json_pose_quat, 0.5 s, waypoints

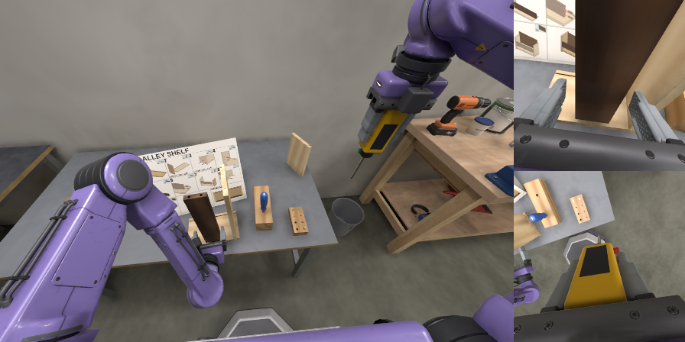R 433 -291 520, 1 0 -100, -12 -99 0, 46. L 415 143 124, 90 12 -43, 13 -99 -1, 85. Base. Camera 129 -6 760, 67 -5 -74, -8 -100 0
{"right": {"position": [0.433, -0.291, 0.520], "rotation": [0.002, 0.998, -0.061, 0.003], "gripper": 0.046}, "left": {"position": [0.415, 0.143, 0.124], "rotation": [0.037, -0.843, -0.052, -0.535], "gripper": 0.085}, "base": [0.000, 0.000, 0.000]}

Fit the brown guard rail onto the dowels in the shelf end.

{"right": {"position": [0.432, -0.291, 0.521], "gripper": 0.036}, "left": {"position": [0.370, 0.089, 0.156], "rotation": [0.062, -0.887, -0.068, -0.453], "gripper": 0.055}}
